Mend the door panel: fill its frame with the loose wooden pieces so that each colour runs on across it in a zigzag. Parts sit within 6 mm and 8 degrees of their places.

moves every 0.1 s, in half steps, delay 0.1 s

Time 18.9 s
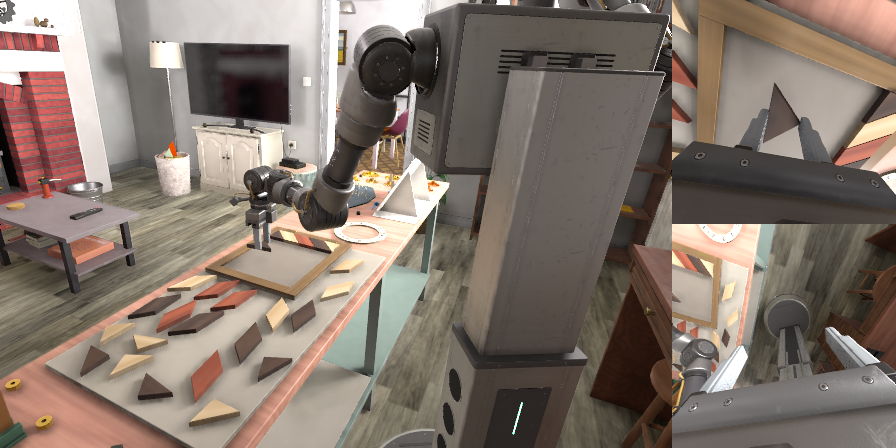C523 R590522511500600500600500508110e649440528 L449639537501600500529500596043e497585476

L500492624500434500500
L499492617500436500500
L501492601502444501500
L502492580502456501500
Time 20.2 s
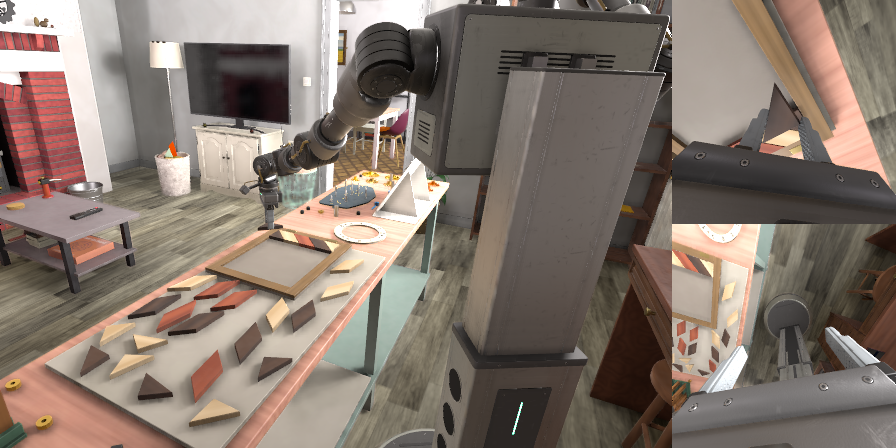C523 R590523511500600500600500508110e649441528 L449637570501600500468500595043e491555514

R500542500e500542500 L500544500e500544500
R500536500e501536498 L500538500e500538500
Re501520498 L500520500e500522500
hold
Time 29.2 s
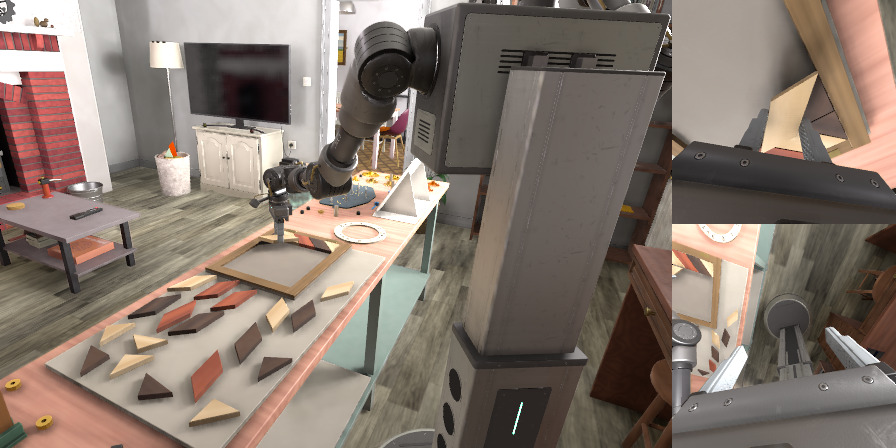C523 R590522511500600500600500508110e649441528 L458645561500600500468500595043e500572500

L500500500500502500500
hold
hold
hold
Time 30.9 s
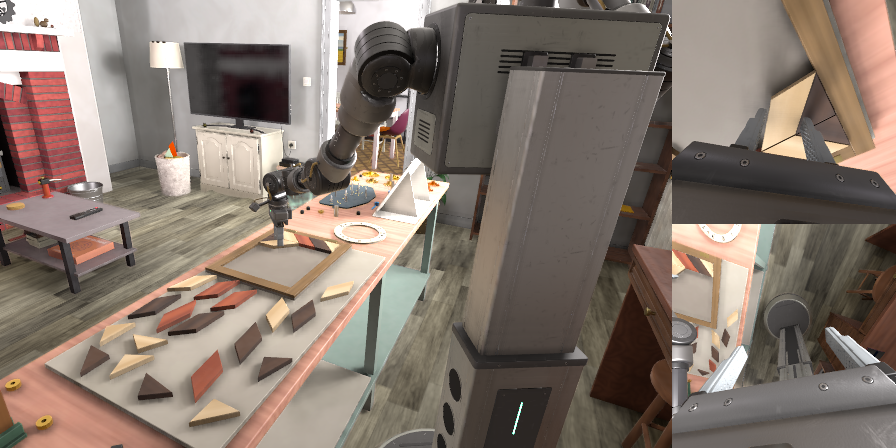C523 R590522511500600500600500508110e649441528 L458649562500600500469500595055e499570503

L500498500
L502494501
L500488500
L500482496
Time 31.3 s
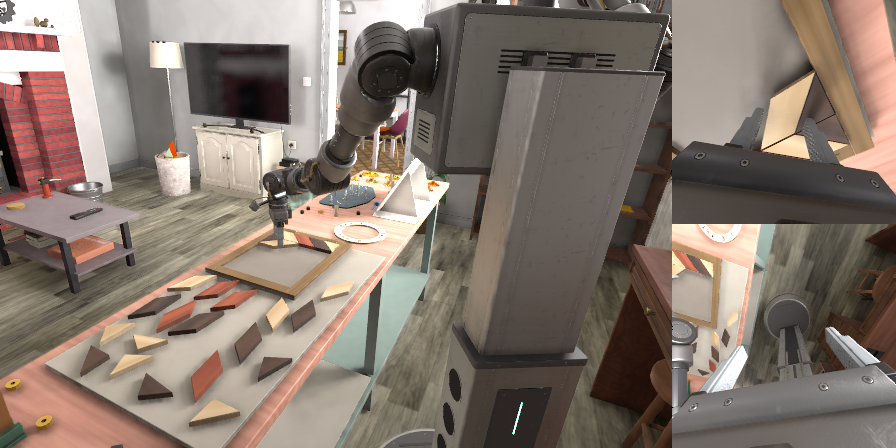C523 R590522511500600500600500508110e649441528 L458648563500600500469500595056e499570503

L498478489500498500500
L495480468500492500500
L489484443500486500503
L479492407498476499500
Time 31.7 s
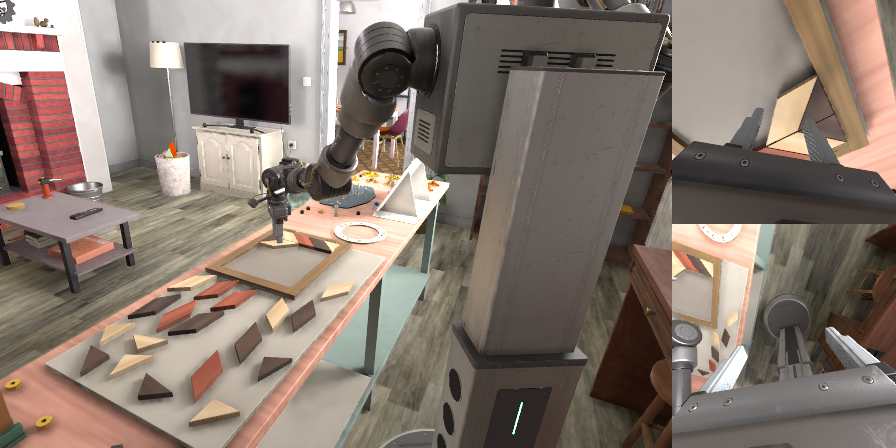C523 R590522511500600500600500508110e649441528 L457644559500600500466500594056e500573499

L474496381498470499500
L470500365500466500500
L470500358500466500500
L469500356500464500500
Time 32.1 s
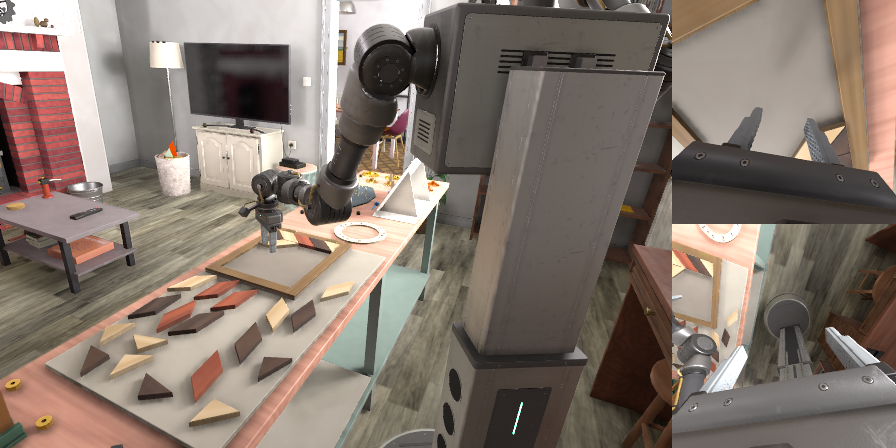C523 R590522511500600500600500508110e649441528 L452643536500600501448499585059e500583482

L469502356498464499500
L469504356498464499500
L470506358498464499500
L470508358498464499500
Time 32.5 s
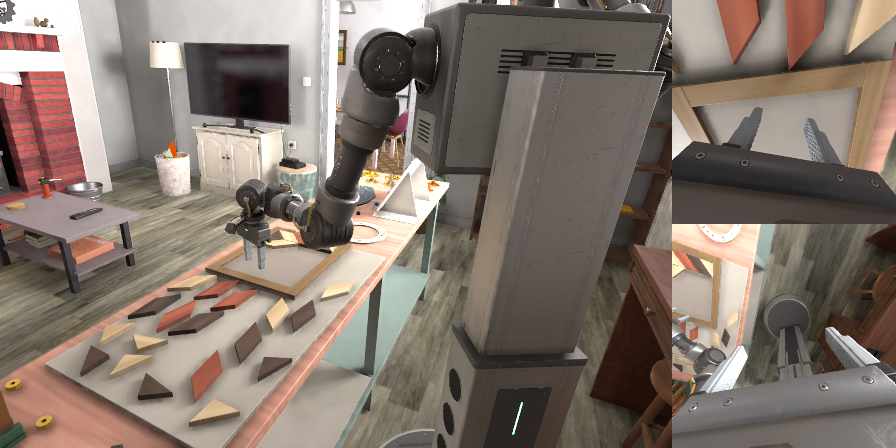C523 R590522511500600500600500508110e650441528 L446643508500600501429500570059e500590461

L470512363498466499500
L474512377497470501500
L480512401499474502500
L486508435499484502500
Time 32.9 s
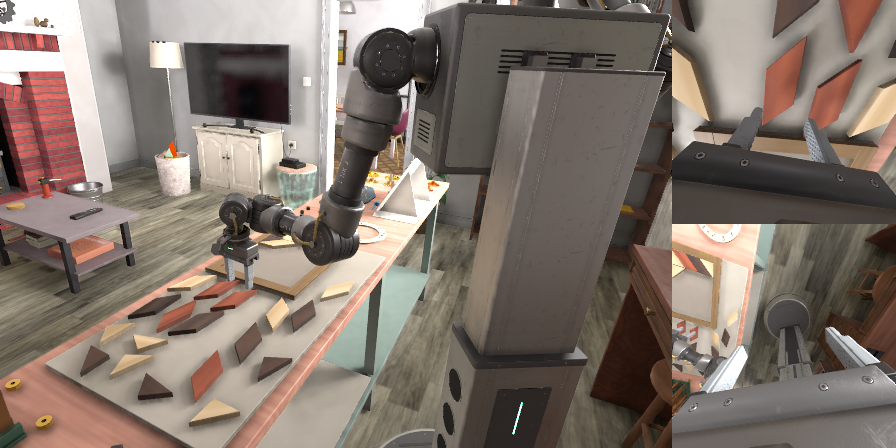C523 R590522511500600500600500508110e649441528 L441645483500600500415500553059e502592447

L494506466498492499500
L497502486498496499500
hold
hold
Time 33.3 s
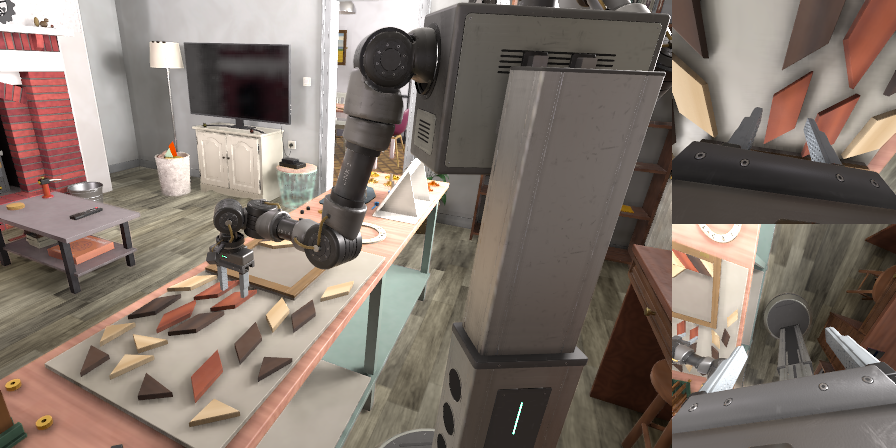C523 R590522511500600500600500508110e649441528 L439646476500600500412500548059e504593444

hold
hold
L499510502
L499520502
L501528503
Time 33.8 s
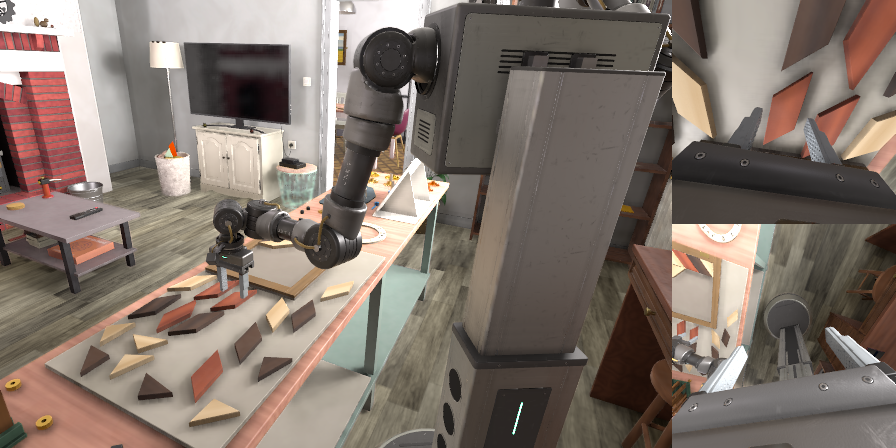C523 R590522511500600500600500508110e649441528 L439647476500600500412500548059e504593445

L502530501
L501522503
L500512500500500500480
hold
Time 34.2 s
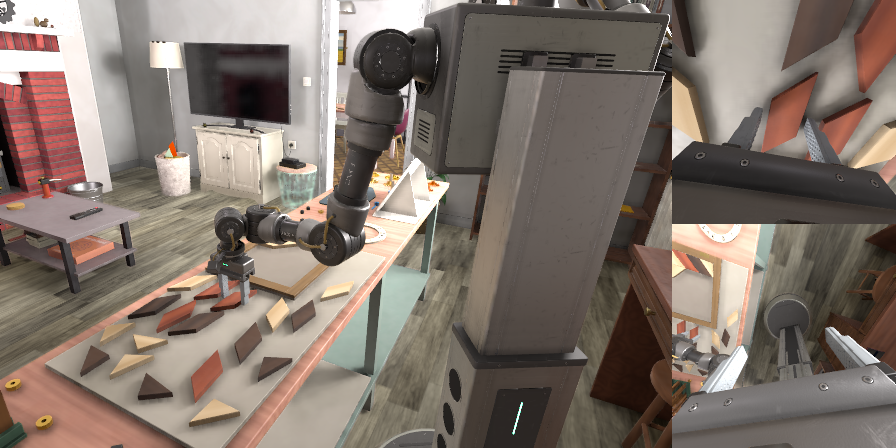C523 R590522511500600500600500508110e649441528 L439652477500600500412500548059e506593450

hold
hold
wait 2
L500498500499500502494
L500490500
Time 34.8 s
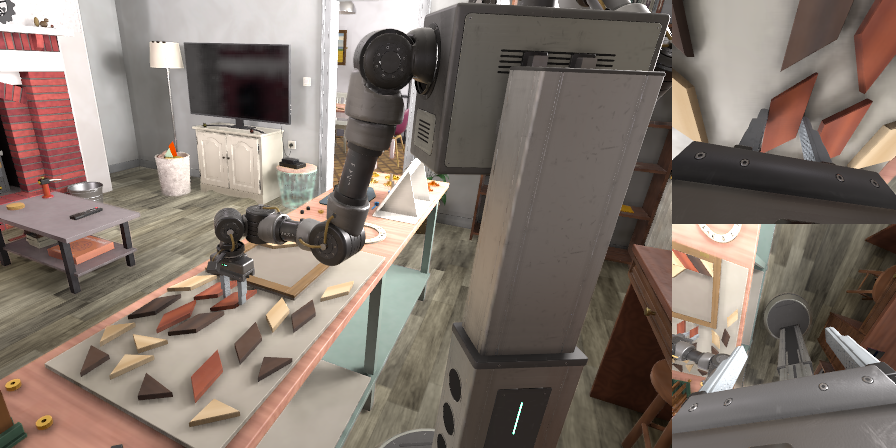C523 R590522511500600500600500508110e649441528 L439653477500600500412500548043e506593450

L500480500500500500500
L501466503
L505460508501502498500
L514464526500508500500
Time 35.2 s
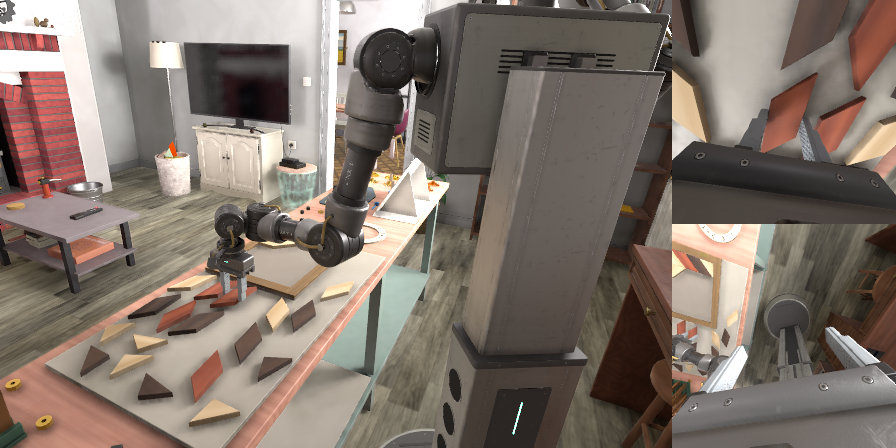C523 R590522511500600500600500508110e649441528 L439649477500600500412500548043e505593447

L522472551500514500500
L537484584500524500500
L545492609500530500500
L552498624501534498500
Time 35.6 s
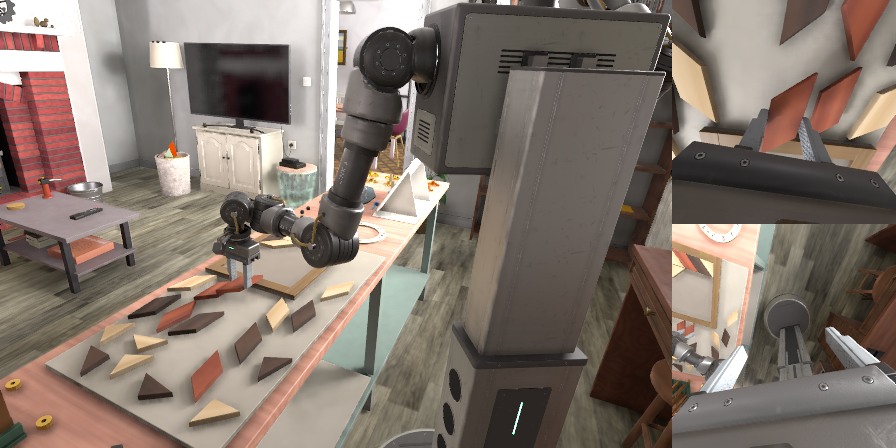C523 R590522510500600500600500508110e649441528 L443644485500600499417500555043e502592444

L553498627501534498500
L555498627503534499500
L556498630502536501500
L556500630502536501500
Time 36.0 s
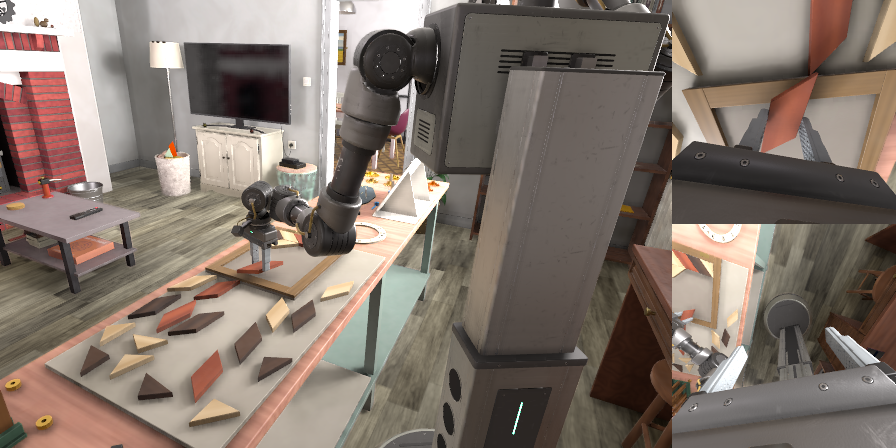C523 R590522511500600500600500508110e649441528 L453643510500600499431501573043e501591456

L554502629502536501500
L554504629501536498500
L552506624500534500500
L548504612502530501500
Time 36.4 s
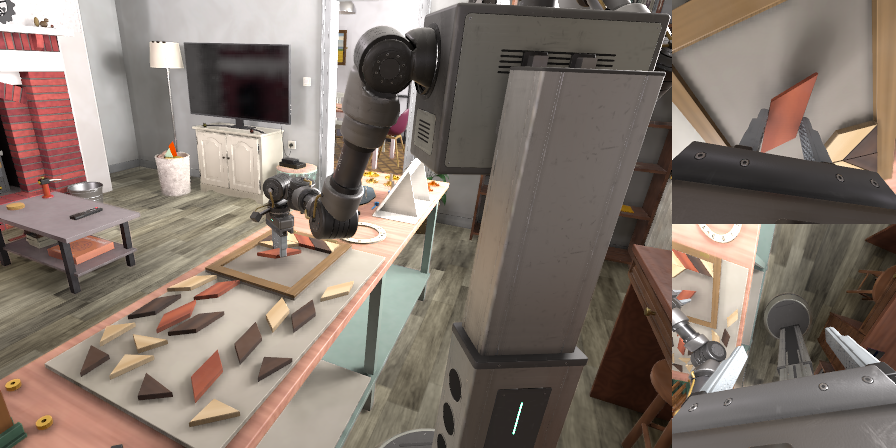C523 R590522511500600500600500508110e649440528 L464644535500600499451500587043e504588473

L539504589502524501500
L524502556503516499500
L513502528501510498500
L505500510
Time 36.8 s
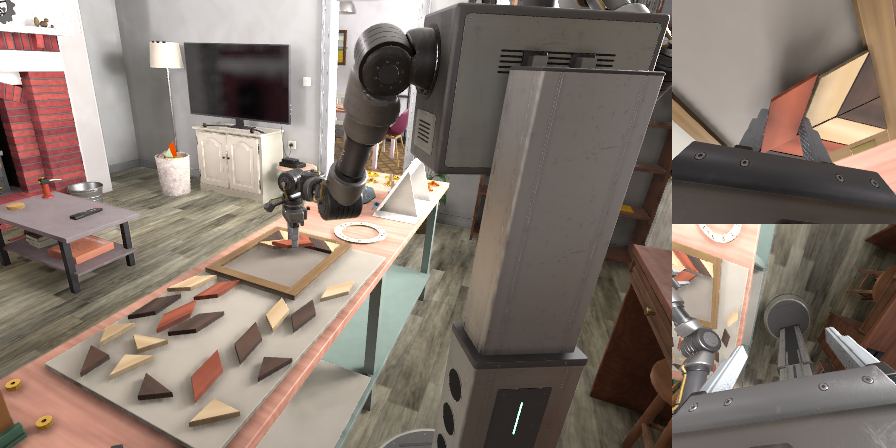C523 R590522511500600500600500508110e649440528 L472645553500600500467500594043e508582488

hold
hold
hold
hold
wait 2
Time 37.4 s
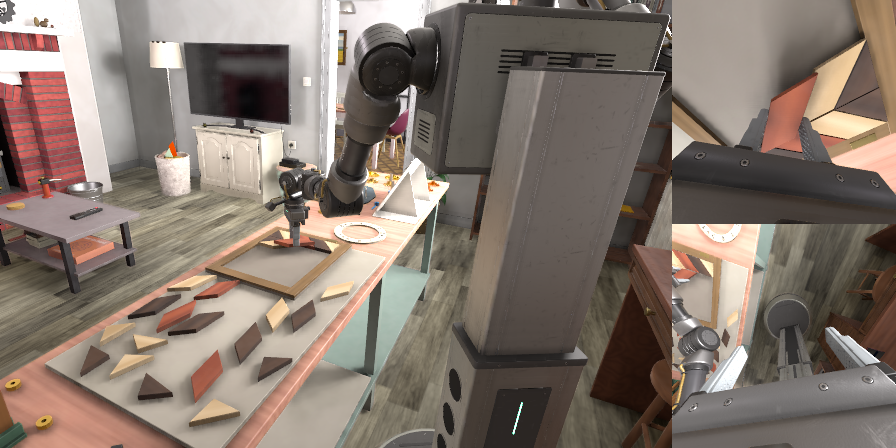C523 R590522511500600500600500508110e649441528 L472645555500600500469500595043e508581490

L498504499
L498508499500498500500
L500510500
L500510500
L500512500
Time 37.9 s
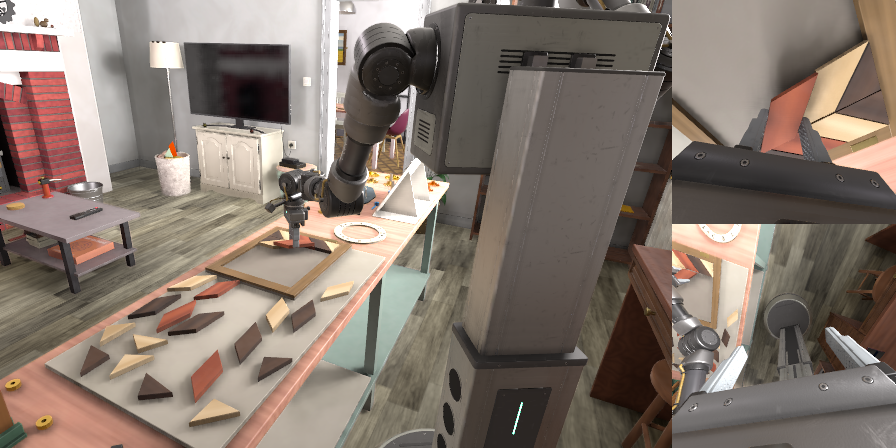C523 R590522511500600500600500508110e649441528 L472646555501600500468500595043e508581490

L499510502
L501508503
L500504504
hold
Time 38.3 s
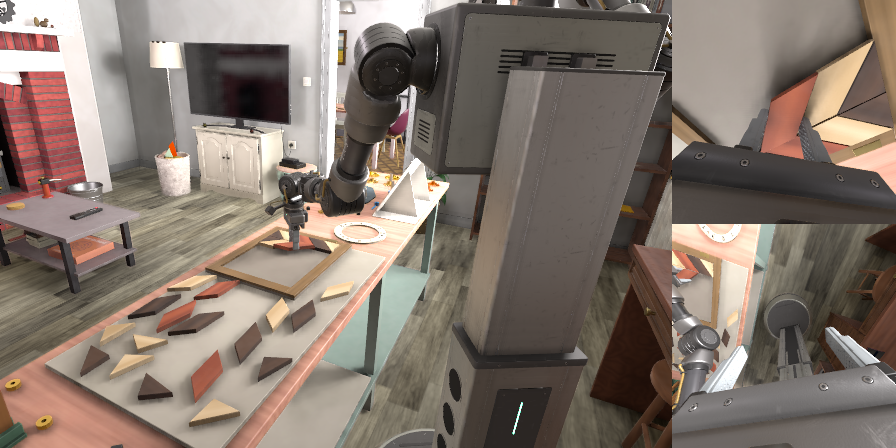C523 R590522511500600500600500508110e649441528 L472648555501600500468500595043e509581491

L499500502501500503513
hold
L500498500500500500500
hold
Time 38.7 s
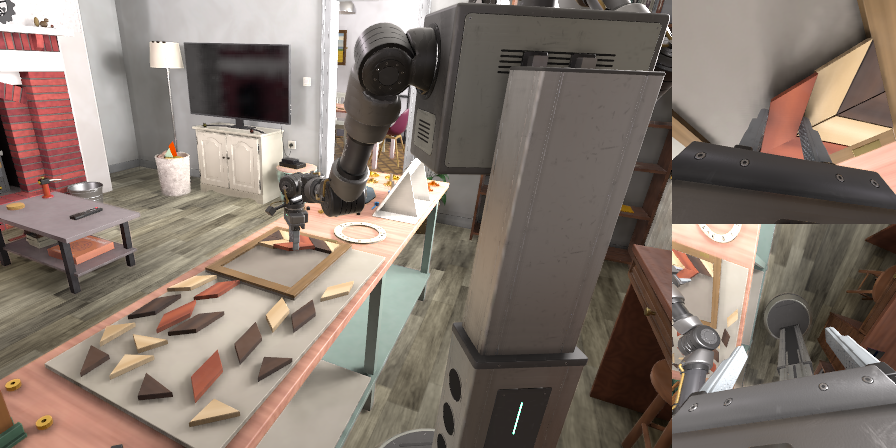C523 R590522511500600500600500508110e649441528 L472649555499600500468500595044e509581491

hold
L500496500
L501490498
L500482496
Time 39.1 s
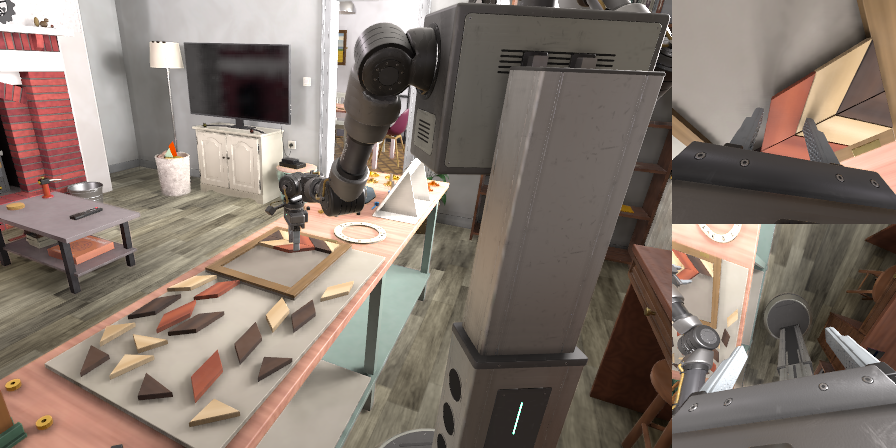C523 R590522511500600500600500508110e649441528 L472648556500600500468500595056e509581491

L495476490500498500500
L485478471500494500500
L475484446500490500500
L459492414500484500500
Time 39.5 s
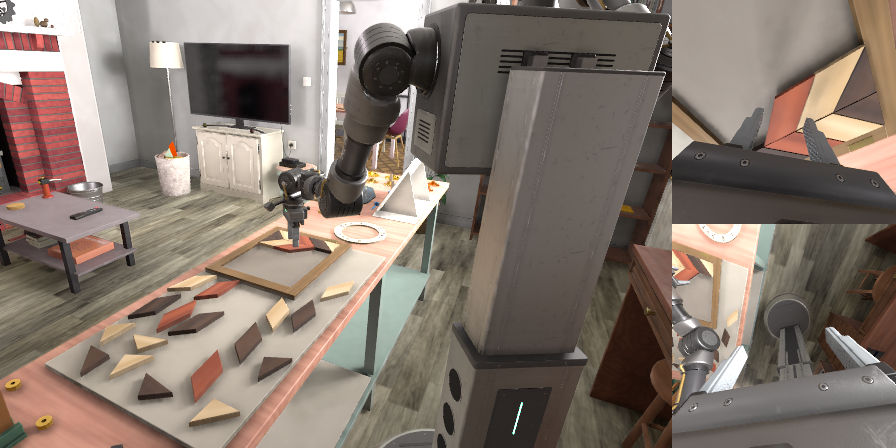C523 R590522511500600500600500508110e649441528 L471644553500600500466500594056e507582488

L450496389500480500500
L441500373500476500500
L440500371500476500500
L440500371498476499500
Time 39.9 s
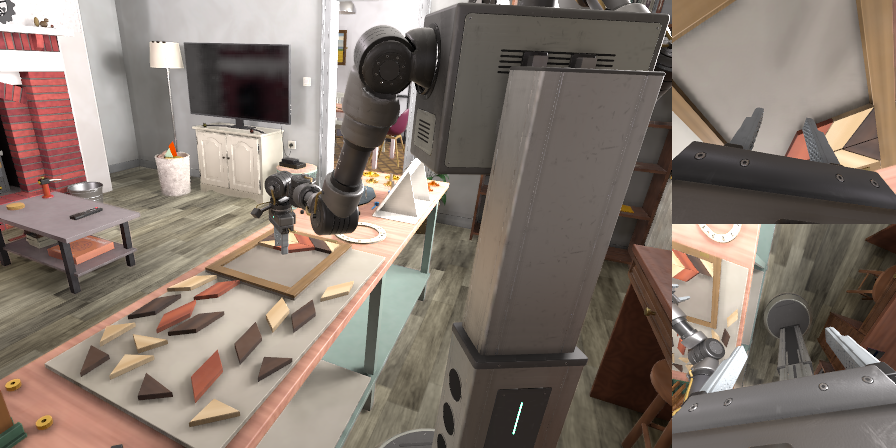C523 R590522511500600500600500508110e649441528 L462643534500600501455499589056e504588472

L438500370498476499500
L440502371498476499500
L440502369500476500500
L439502366499476502500
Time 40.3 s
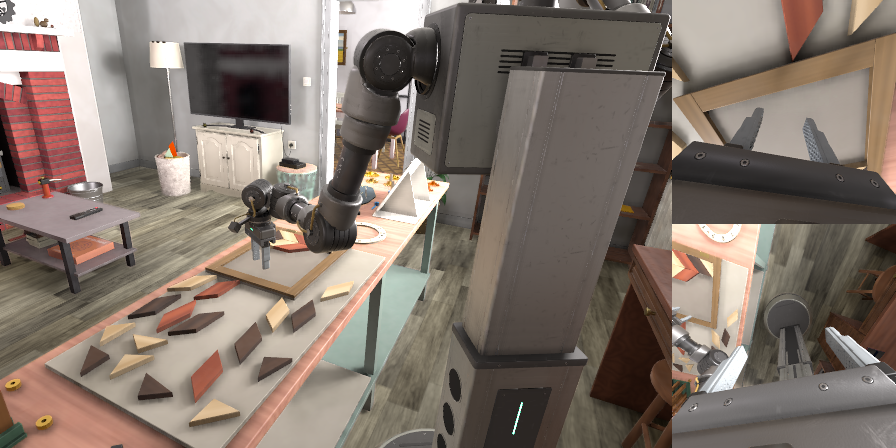C523 R590522511500600500600500508110e650441528 L450643509500600500441500581056e502591456

L438500368499476502500
L438502370497474501500
L438504370498474499500
L438510370498476499500
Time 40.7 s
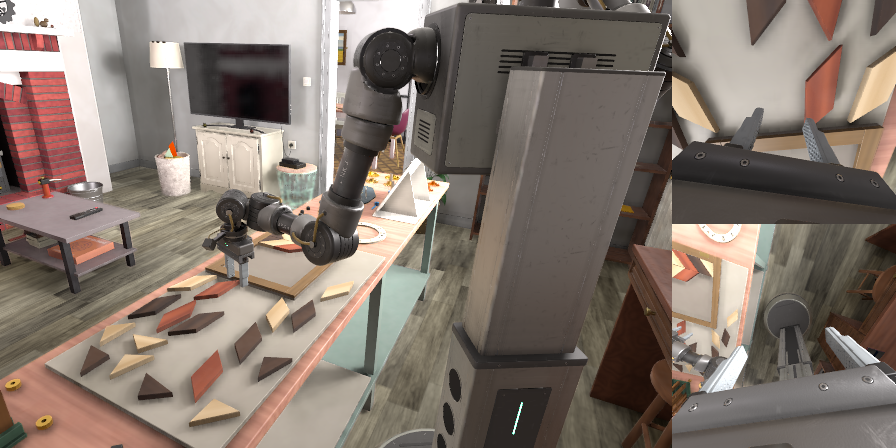C523 R590522511500600500600500508110e649441528 L438643483500600501428499570056e502592446

L441512373500478500500
L448512389498480499500
L457510409497482501500
L473508441497488501500
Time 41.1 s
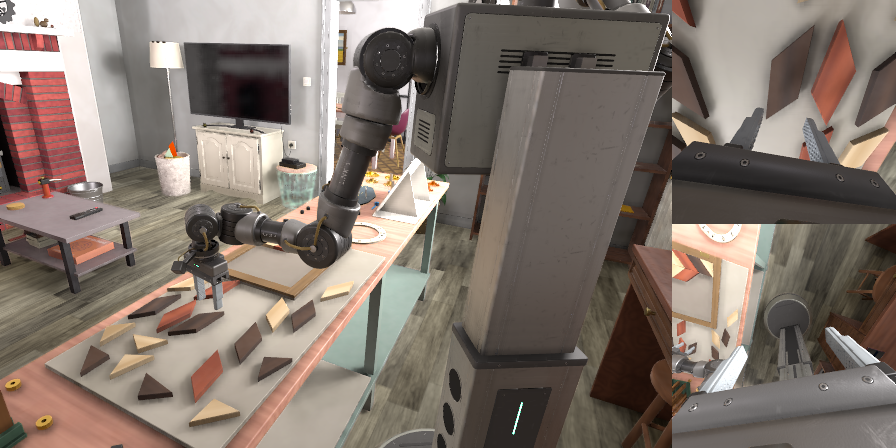C523 R590522511500600500600500508110e649441528 L427645458500600501418500558056e499591444

L486504469
L493502489500498500500
hold
hold
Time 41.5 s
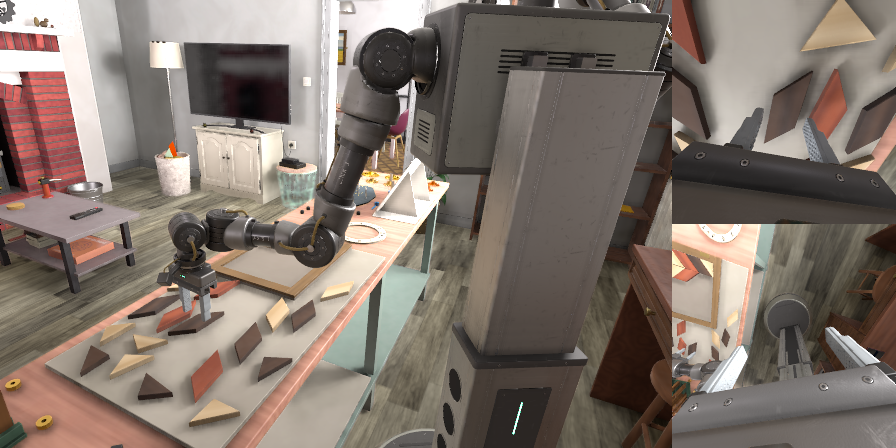C523 R590522511500600500600500508110e649441528 L423646450500600500415500553056e496591444

L502500501
hold
hold
L500510500
L499520502
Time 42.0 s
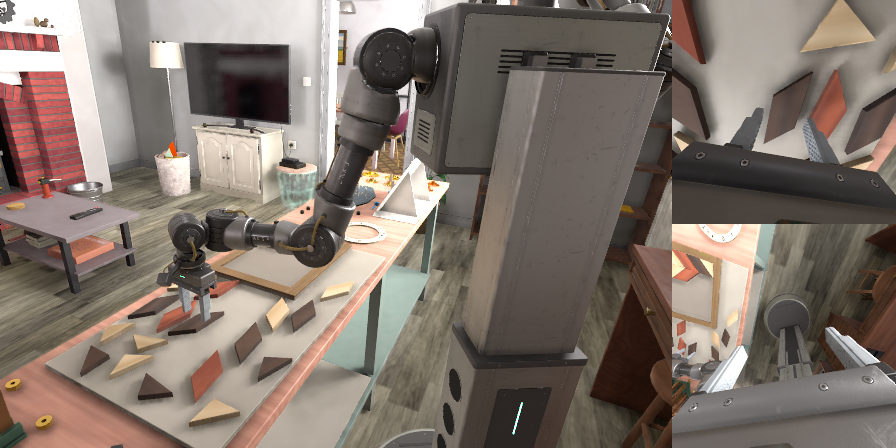C523 R590522511500600500600500508110e649441528 L423646450500600500415500553056e496591444

L501530503
L501530503
L502522501
L500510500499500502483
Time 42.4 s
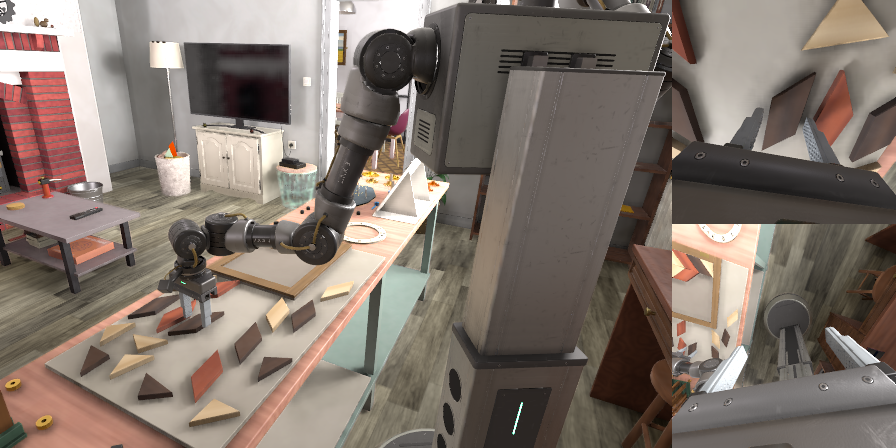C523 R590522511500600500600500508110e649441528 L423651450500600500415500553056e496591448

hold
hold
hold
L500498500
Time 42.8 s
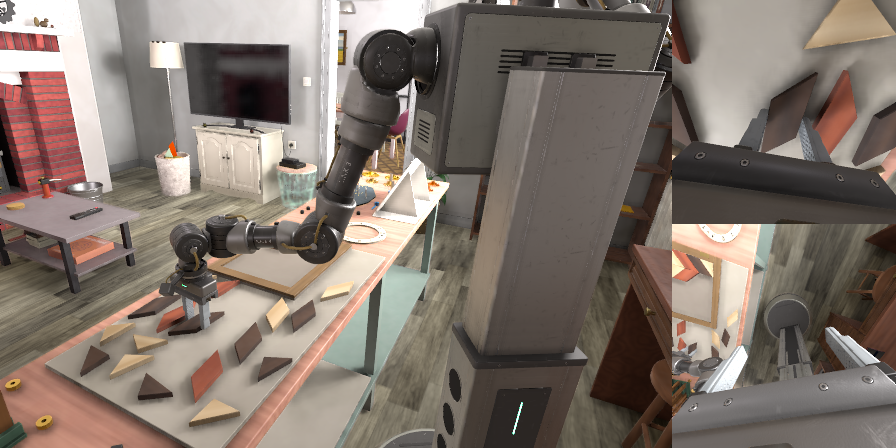C523 R590522511500600500600500508110e649441528 L423653450500600500415500553043e497591449

L500490500500500500494
L500480500
L501466503
L506460507500502500500
L518462526501506498500
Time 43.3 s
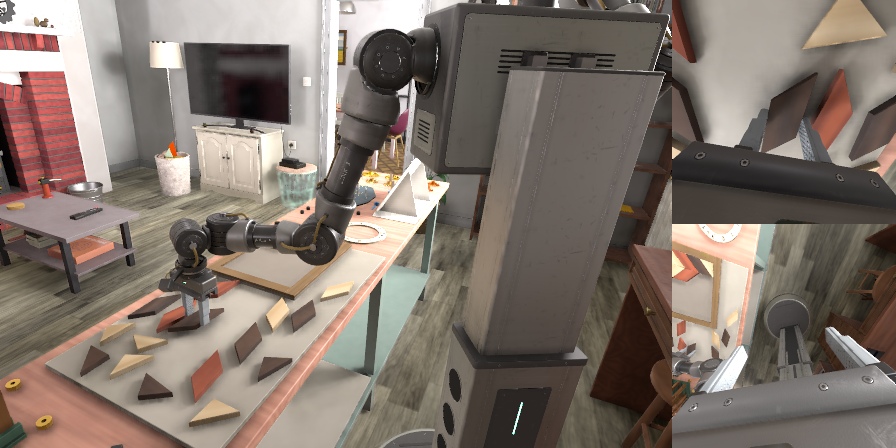C523 R590522511500600500600500508110e649441528 L423649451499600500415500553043e497591446

L533472549501510498500
L552484579500516500500
L566494602500522500500
L576498616501524498500
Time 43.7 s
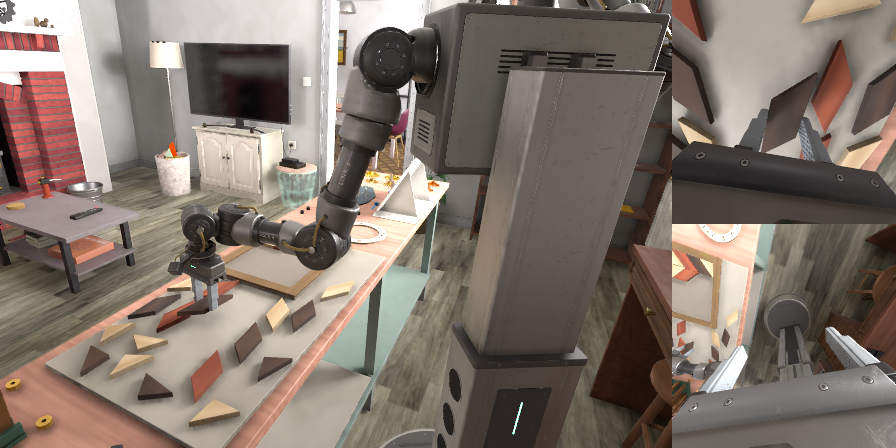C523 R590522511500600500600500508110e649441528 L428643459500600500419500558043e499592441

L578498621501524498500
L578500621502524501500
L580500622502524501500
L578500621503524499500
